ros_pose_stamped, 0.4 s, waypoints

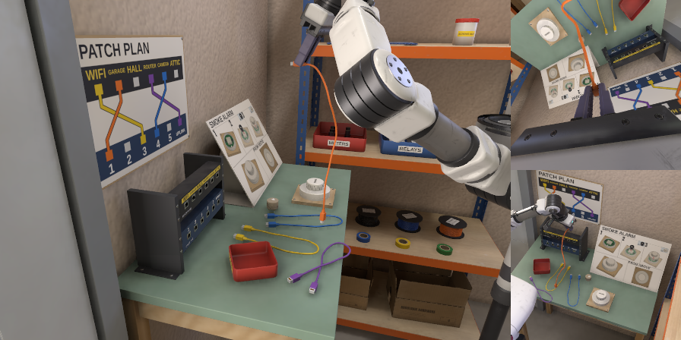R 667 -105 1351, 45 -8 -89, 18 98 0, 12. Camera 476 733 1407, 32 -87 -37, -94 -35 0
pose: {position: {x: 0.6674, y: -0.1054, z: 1.3514}, orientation: {x: 0.086, y: 0.968, z: -0.023, w: 0.236}}
gripper: {position: 0.0125}

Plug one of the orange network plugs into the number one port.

pose: {position: {x: 0.6675, y: -0.1055, z: 1.3519}, orientation: {x: 0.086, y: 0.968, z: -0.023, w: 0.235}}
gripper: {position: 0.0011}
